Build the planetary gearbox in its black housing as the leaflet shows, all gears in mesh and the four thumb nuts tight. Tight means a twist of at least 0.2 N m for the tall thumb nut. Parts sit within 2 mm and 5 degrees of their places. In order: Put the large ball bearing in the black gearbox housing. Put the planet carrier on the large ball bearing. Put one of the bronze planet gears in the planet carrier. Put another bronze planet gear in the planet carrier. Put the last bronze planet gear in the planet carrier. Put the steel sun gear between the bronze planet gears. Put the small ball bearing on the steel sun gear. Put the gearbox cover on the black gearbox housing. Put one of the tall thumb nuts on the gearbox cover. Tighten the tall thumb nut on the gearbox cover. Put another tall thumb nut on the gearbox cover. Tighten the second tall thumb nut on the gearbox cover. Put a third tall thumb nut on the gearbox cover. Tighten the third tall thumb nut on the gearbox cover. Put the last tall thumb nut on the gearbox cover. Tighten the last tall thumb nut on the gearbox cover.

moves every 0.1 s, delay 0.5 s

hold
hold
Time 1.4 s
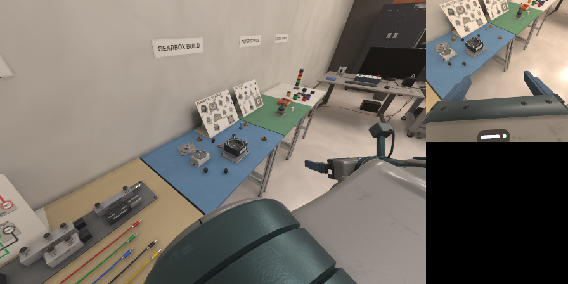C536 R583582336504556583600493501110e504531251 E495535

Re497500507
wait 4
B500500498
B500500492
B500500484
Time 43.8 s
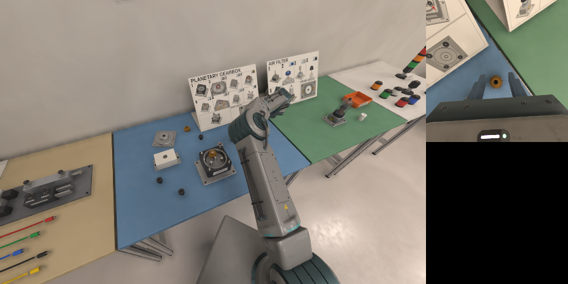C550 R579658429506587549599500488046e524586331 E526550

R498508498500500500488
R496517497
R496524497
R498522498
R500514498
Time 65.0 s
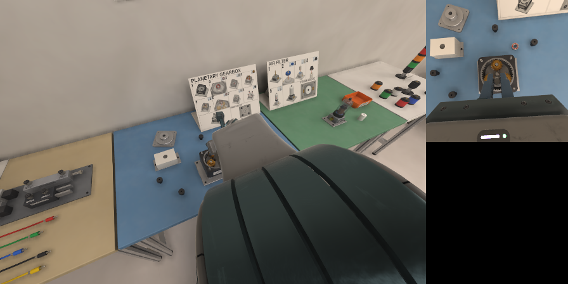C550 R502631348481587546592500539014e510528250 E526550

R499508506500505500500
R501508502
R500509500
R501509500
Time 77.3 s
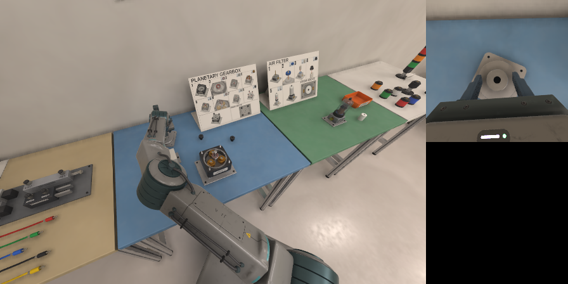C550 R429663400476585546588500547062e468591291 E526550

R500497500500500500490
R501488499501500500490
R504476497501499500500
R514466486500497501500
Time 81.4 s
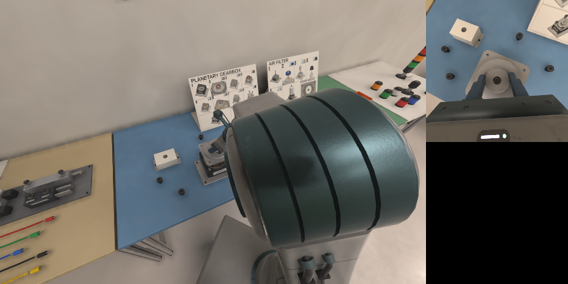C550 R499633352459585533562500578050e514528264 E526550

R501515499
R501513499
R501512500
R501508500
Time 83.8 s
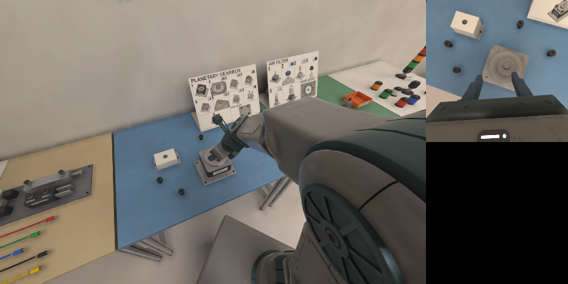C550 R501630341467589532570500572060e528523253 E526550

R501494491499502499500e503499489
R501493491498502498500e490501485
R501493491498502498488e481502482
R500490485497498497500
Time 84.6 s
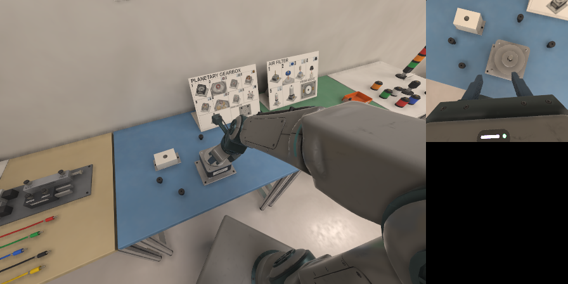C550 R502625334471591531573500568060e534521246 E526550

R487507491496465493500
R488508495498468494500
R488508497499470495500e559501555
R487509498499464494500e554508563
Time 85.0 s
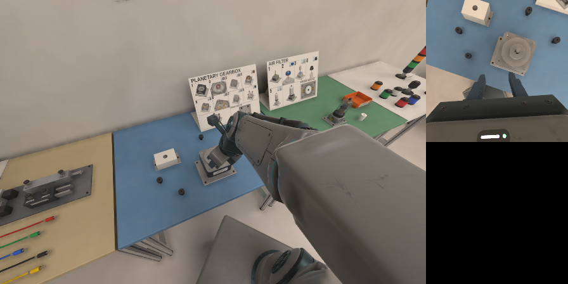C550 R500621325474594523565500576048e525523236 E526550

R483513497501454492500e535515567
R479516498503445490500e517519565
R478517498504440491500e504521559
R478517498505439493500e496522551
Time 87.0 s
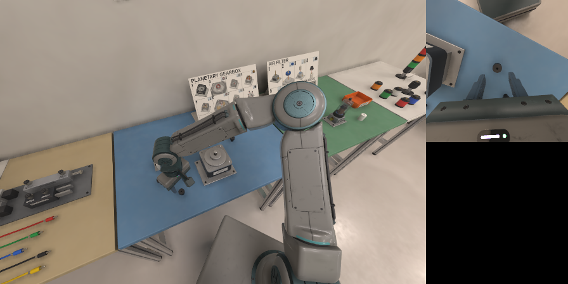C550 R464655317501600500440500420048e543558318 E526550

R500506500500500500492
R500512500
R499518500
R499519500
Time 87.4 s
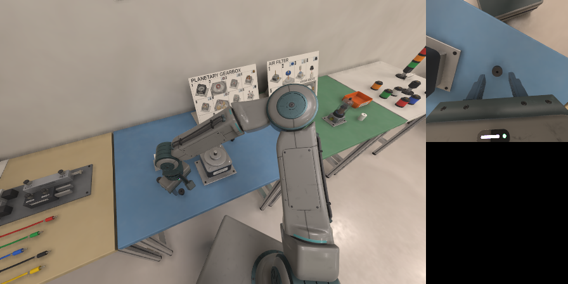C550 R464659317500600500440500420048e542559320 E526550

R500519500
R500516500e497510507
R500510499
R500504499500500501460
hold
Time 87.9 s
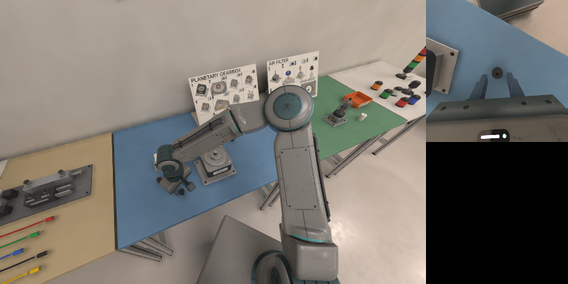C550 R464664317501600500440500420040e539562321 E526550

hold
hold
R501497501500498500500
R503488502500491500500
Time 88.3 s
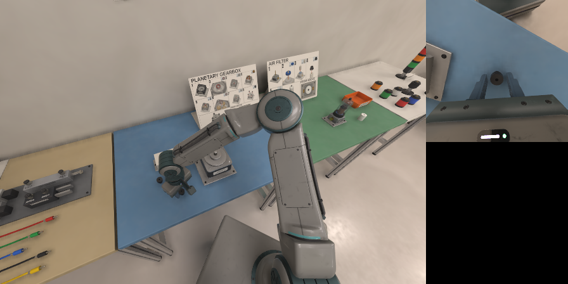C550 R464670317501600500439500420040e538565323 E526550

R507478504500482500500
R512473506500466499500e524497499
R517472508500452499500e531503502
R519473510500445499500e534507504
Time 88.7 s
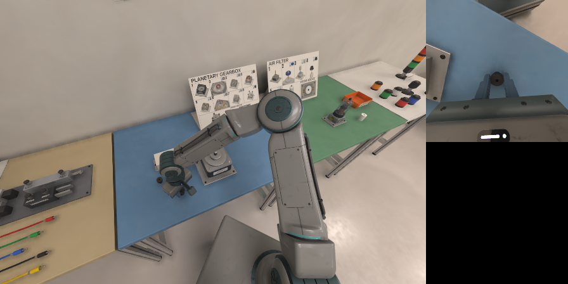C550 R464670317500600500440500420026e539565323 E526550

R520474510500444500500e533507503
R520475510500443499500e531509503
R519477510500443499500e529512503
R519479510500443499500e528515503
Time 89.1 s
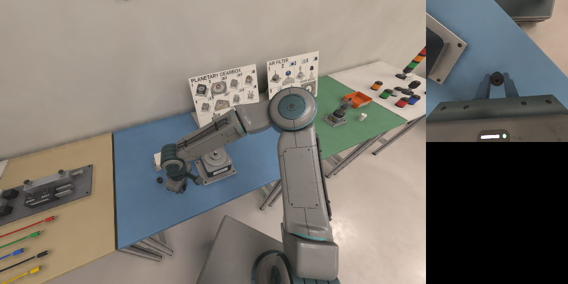C550 R467661319500600500470500405026e545563322 E526550

R519482510500443500500e527516503
R520486510500443500500e525518503
R519489511500443499500e523520504
R519492510500443499500e521522504
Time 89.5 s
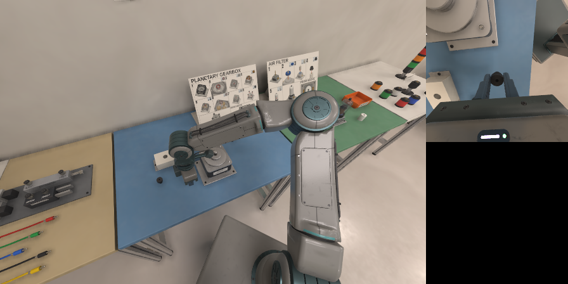C550 R475651323500600500547500412026e558566324 E526550

R519494510500443499500e520522504
R520495510500443500500e520521502
R520496510500443500500e519523502
R519497510500443499500e517524502
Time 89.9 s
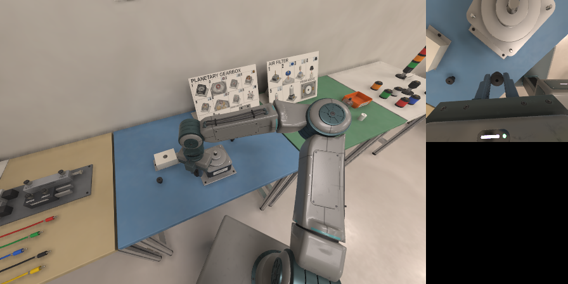C550 R483644327500600500596500472026e569573325 E526550

R518497509500447499500e515521501
R511498506500465500500
R505499502500485500500
hold
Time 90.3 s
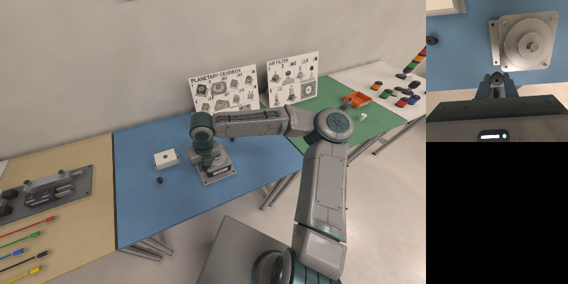C550 R491641331500600500587500549026e578582326 E526550

hold
hold
R495501501
R491503502
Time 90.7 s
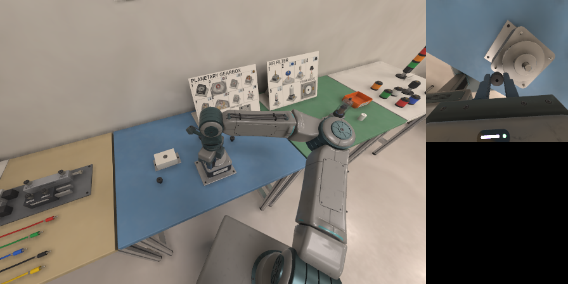C550 R497640334499600500544500590026e584590326 E526550

R492505502
R497506501
R500507500
R500508500
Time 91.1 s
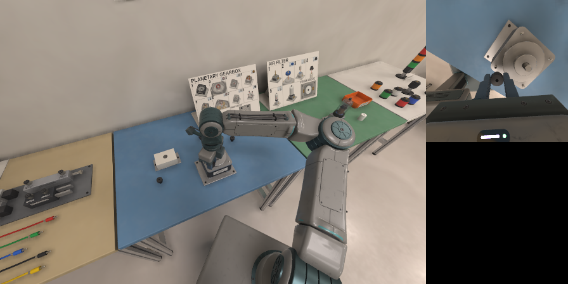C550 R497641334500600500543500590026e584590326 E526550

R500508500
R500508500
R500505500
hold
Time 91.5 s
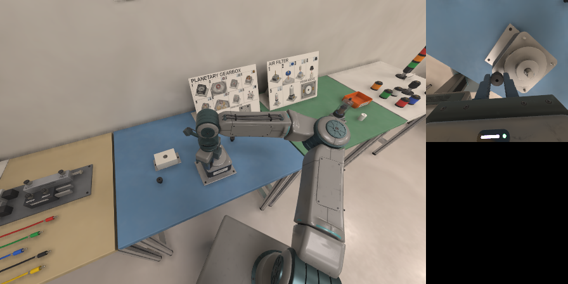C550 R494643335500600500544500590026e582590328 E526550

hold
R500501500500524500500e500496499
R500501500500549500500
R500501500501563500500e500481494
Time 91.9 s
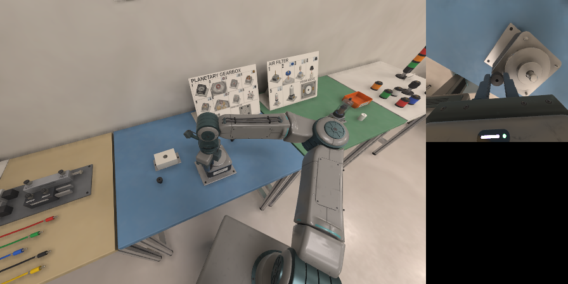C550 R494646335500600500544500590026e582592328 E526550

R500501500501564500500
R500501500500565501500e499481493
R500501500500565501500
R500501500500564501500e496479492
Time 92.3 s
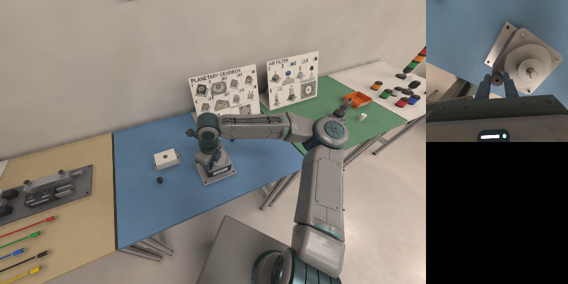C550 R494646335500600500561500579026e582591328 E526550

R500501500501564500500
R500501500501564500500e495476490
R500501500501564501500
R500501500500564501500e493477489
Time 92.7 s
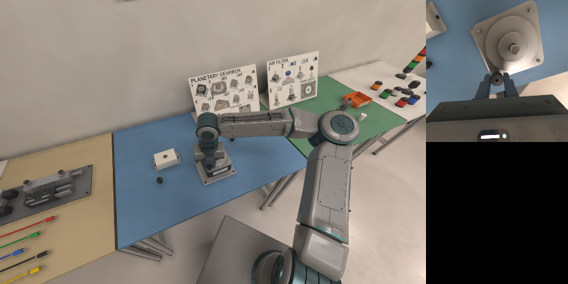C550 R494646335500600500600500502026e581583325 E526550

R499501500500564501500
R499501500501564500500e490474487
R499501500501565500500
R500501500501565501500e487473484
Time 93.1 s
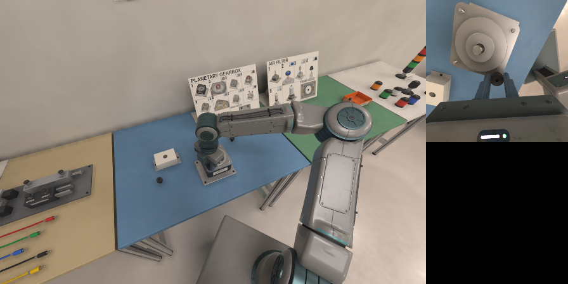C550 R494646335500600500564500423026e580573321 E526550

R500501500501564501500
R500501500500564500500e483474483
R500501500500564500500
R500501500500564500500e481476482
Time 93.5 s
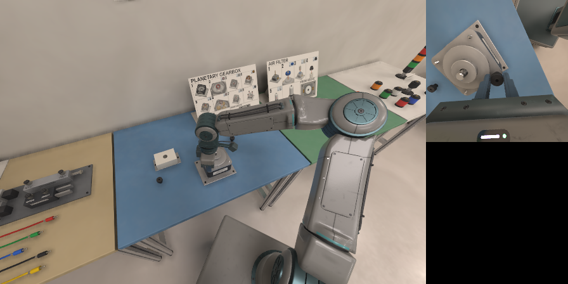C550 R494646335500600500480500402026e576563316 E526550

R500501500501564500500
R500501500501564500500e479479482
R500500500501564500500
R501500500500564500500
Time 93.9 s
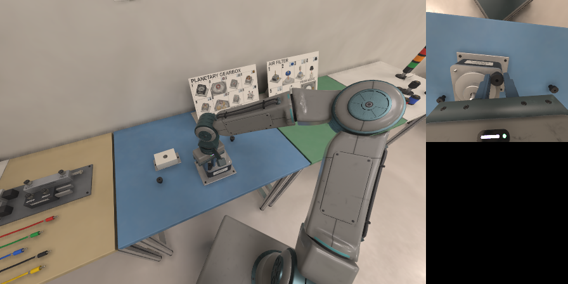C550 R494646335500600500411500455026e571552310 E526550

R501500500500564500500e478485482
R501500500501564500500
R501500500501564500500e480489485
R501500500501564500500
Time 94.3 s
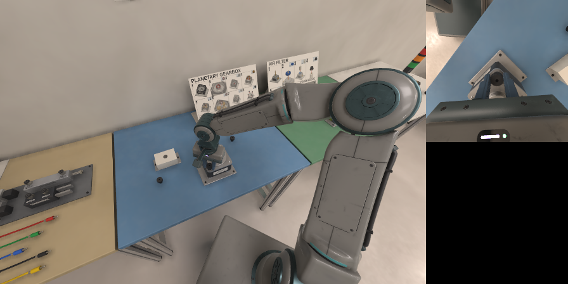C550 R494646335500600500409500541026e562543302 E526550

R501500499501561500500e472488480
R501500499501548500500e471489479
R501500499501533500500e477492483
R501500499500523500500e481494487
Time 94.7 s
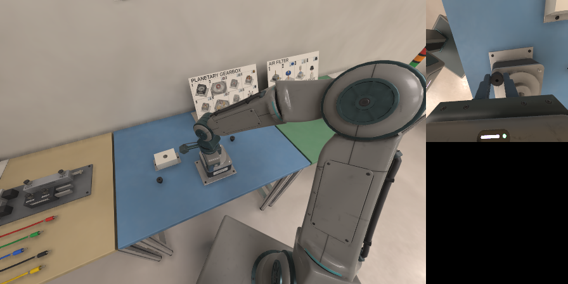C550 R494646335500600500486500599026e552535293 E526550

R502500499500521499500e477495485
R502500499500521499500
R502500499500519499500
R501500499500512499500
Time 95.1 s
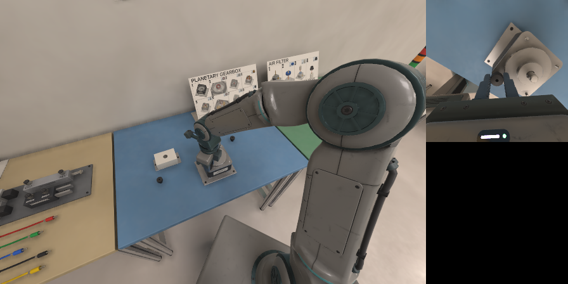C550 R494646335499600500548501587026e544532288 E526550

hold
hold
hold
R501500499500500499510
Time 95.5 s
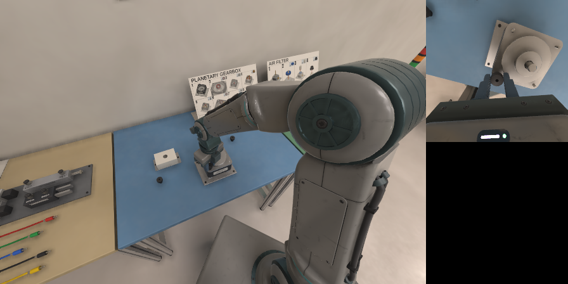C550 R494646335499600500573501569026e535529282 E526550

hold
hold
R500500500500499500500
R500500500500486500500
R500500500500462500500
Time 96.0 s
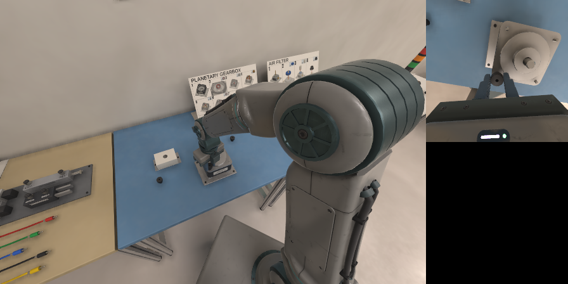C550 R494646335499600500577500563026e530529279 E526550

R501500500500444500500
R501500500499437500500
R500500499499436500500
R500500500500436500500
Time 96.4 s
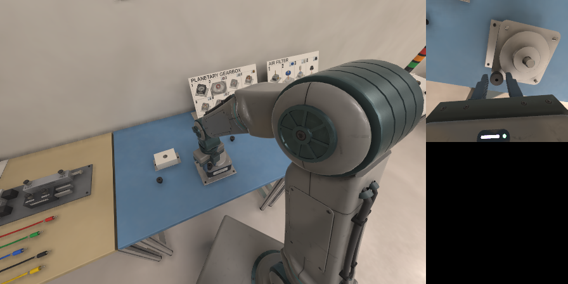C550 R494646335500600500578500563036e529529279 E526550

R500500500500436500500
R500500500500436500500
R500500500500436500500
R501500500500436499500
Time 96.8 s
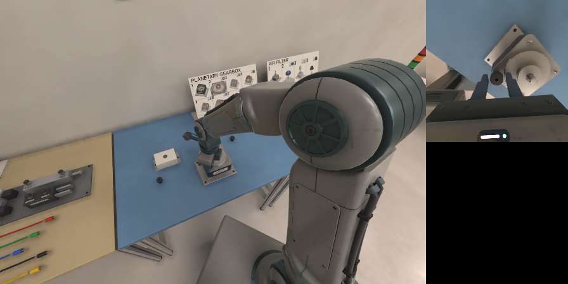C550 R494646335500600500512500599036e533529281 E526550

R500500500500436499500
R500500500499436499500e515504511
R500500500499436500500
R501500500499436500500
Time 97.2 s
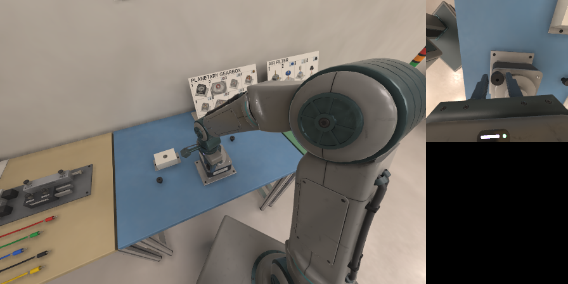C550 R494646335500600500438500578036e536530283 E526550

R500500500500436500500
R500500500500436500500
R500500500500436500500e519508514
R500500500500436499500
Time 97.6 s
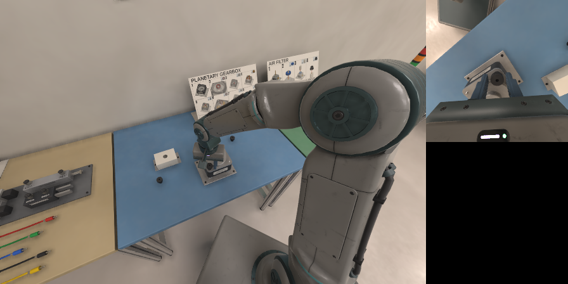C550 R494646335500600500400500501036e541531286 E526550

R500500500500436499500
R500501500499436500500
R500500500499436500500e524516519
R500500500500436500500
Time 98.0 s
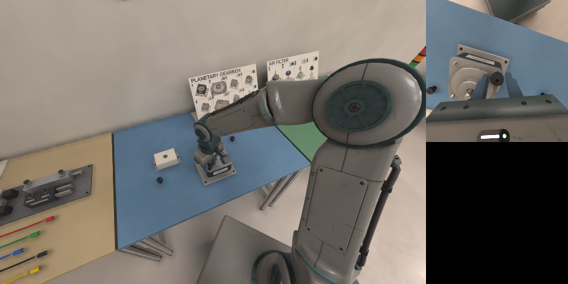C550 R494646335500600500437500422036e548533290 E526550

R500500500500436500500
R500501499500436500500
R500500500500436500500e522524520
R500500500500436500500
